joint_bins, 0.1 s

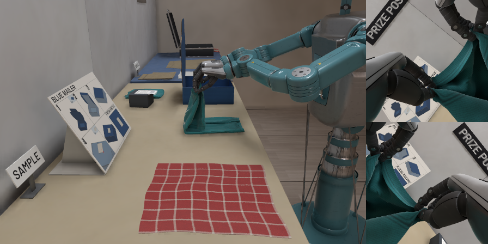R joints 70 26 -71 97 4 -61 59, 653 -69 191, 56 0 -83, 80 26 54, 0, tips 16 45 122, 28 51 125, 4 53 124. L joints 71 28 -73 97 4 -60 61, 653 74 190, 56 0 -83, -80 26 -54, 0, tips 14 -45 123, 22 -53 125, 3 -51 123. Torso joints 296. Base. Camera 648 1337 503, 5 -94 -34, -100 -5 -2

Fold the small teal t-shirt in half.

122 132 125 138 117 124 134 0 128 128 128 128 128 128 128 128 128 123 131 126 137 117 124 134 0 128 128 128 128 128 128 128 128 128 128 128 128 128
